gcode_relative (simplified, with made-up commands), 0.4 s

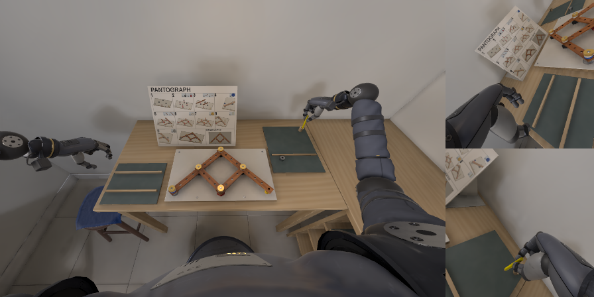R 592 -481 174, 7 1 -100, 96 27 7, 0, tips 15 39 124, 16 57 126, 7 45 62, -10 42 56, -22 41 51. L 502 413 152, 0 0 -100, -74 68 0, 41, tips 15 -19 124, 24 -75 125, 6 -75 125, -10 -40 65, -21 -39 59. Base. Head -9 53. Camera 124 -11 640, 60 -9 -80, -15 -99 0

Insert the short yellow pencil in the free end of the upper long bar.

T1 G91 G1 X-68.5 Y65.3 Z-4.5 A0.2 B0.2 C11.9 S0.0
T2 G91 G1 X0.0 Y0.0 Z0.0 A0.0 B0.0 C0.0 S41.4
